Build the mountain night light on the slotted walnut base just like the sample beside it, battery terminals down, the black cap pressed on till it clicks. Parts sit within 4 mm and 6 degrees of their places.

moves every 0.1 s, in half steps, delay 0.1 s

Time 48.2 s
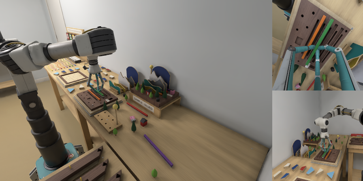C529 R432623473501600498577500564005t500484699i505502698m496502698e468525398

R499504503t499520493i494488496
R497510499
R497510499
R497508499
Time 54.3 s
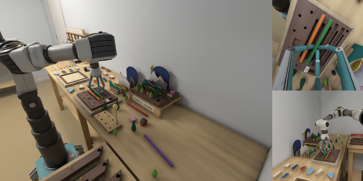C529 R431628473497600503578500562012t500479699i509504698m493504698e468529394

Rm499500500
Rm501500500
hold
hold
R501476497t500497501i506504500m494503501
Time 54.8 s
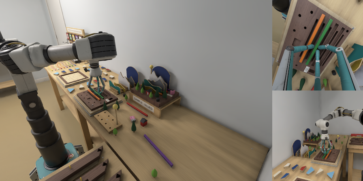C529 R431628473497600503578500562013t500479698i509504698m493504698e468529394

R510456493t500496501i508506501m490505502
R541450477499498496500i508506501m491505502
R574462456498498492500t500500501
R607476439496496489500t500502500m498502500e484498402
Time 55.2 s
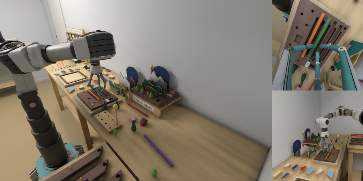C529 R435622471498600503578499563029t500475699i517509699m484509700e468528391

R625482429496496487500t500503500e479502400
R633488424496496487500t500503500e475504401
R633492424496496487500
R633500424493496485500
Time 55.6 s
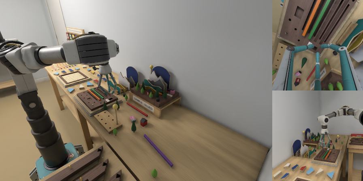C529 R457619459505600501576495565029t500479700i518510699m482510699e465528375

R633506424493494485500
R633516424493494485500
R630526428495496485500
R621534432495496485500
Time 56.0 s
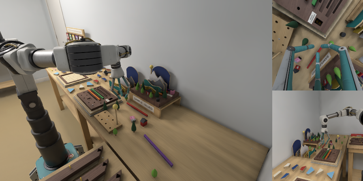C529 R481621447512599498574492567028t500479700i518510699m482510699e461531363

R605540440496496487500e487514473
R578542455
R551538469498498492500
R525526486
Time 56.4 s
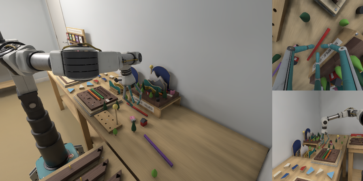C529 R499628437518598497572489569028t500479700i518510699m482510699e459534357

hold
hold
hold
hold
hold
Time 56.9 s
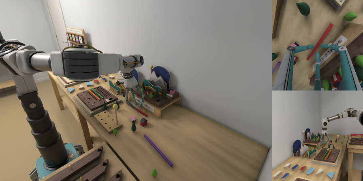C529 R501631436520598496571488569028t500479700i518510699m482510699e459535357

hold
R496508501
R496518501
R498526501
R499526503
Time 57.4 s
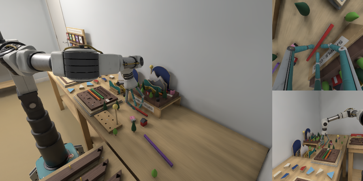C529 R501633436520598496571488569028t500479700i518510699m482510699e459535358

R499518503
R496508501
hold
hold
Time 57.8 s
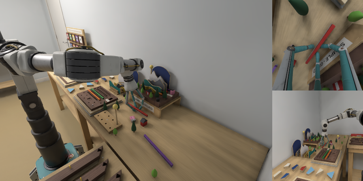C529 R501636436520598496571488569028t500479700i518510699m482510699e460536359

Rt500505500i496498500m504497500
hold
Rt500505500i496498500m504497500
Rt500505500i496498500m504498500
Rt500505500i496498500m504498500
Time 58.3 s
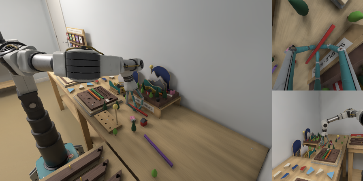C529 R501636436520598496571488569019t500484700i514508699m486508699e460536359

Rt500501500i496497500m501500500
Ri496497500
Ri495496500
Ri495496500
